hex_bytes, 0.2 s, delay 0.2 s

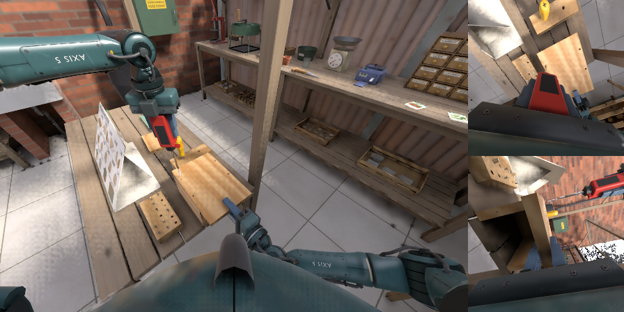R -24 503 293, -63 0 78, 0 -100 0, 18. L -197 290 397, 1 100 0, 100 -1 0, 42. Base. Head 0 44. Camera 633, 0 70 72, 100 0 0

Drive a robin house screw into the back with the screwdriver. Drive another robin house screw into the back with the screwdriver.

800800800800800800FFF7F17FF81E800800800B5D800800800800800
